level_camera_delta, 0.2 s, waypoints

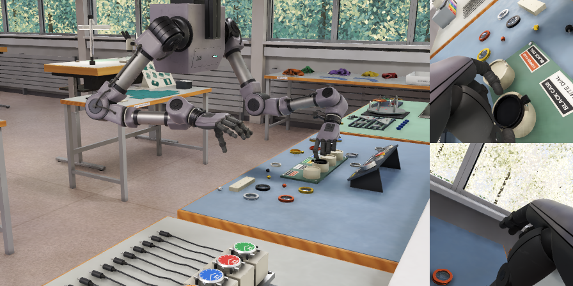R 69 373 1499, 59 78 -18, 61 -59 -52, 96, tips 15 -12 123, 26 105 124, 5 106 125, -16 106 122, -40 102 103. L 416 507 1784, 0 100 0, 49 0 87, 31, tips 15 -15 110, 24 -78 112, 5 -43 73, -11 -40 65, -27 -38 59. Base. Camera 563, 0 24 97, 100 -1 0

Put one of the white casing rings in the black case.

R500500500 L511499532500489500499t500500498i500501498m500500501r500500501l500500501 B500500500
